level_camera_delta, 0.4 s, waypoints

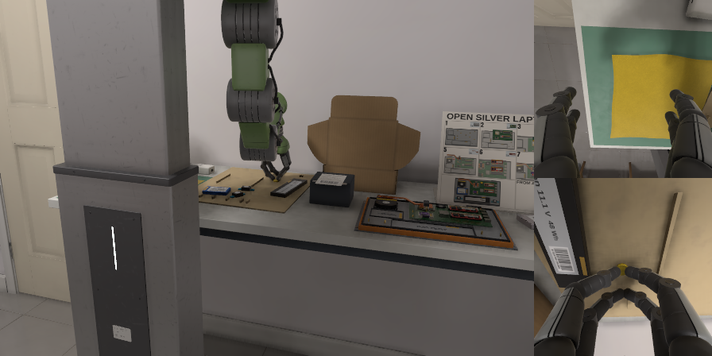R 40 391 1477, 8 97 21, -94 0 35, 5, tips 18 -10 145, 18 11 145, -18 7 146, -18 -5 146. L -476 285 1496, 0 100 0, 96 0 -29, 126, tips 18 74 147, 18 -74 147, -18 -74 147, -18 74 147. Base. Camera 1220, 0 26 96, 100 -1 0

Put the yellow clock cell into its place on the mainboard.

R500476500500500500497t500501499i500498499m500496498r500505498 L500500500 B500500500
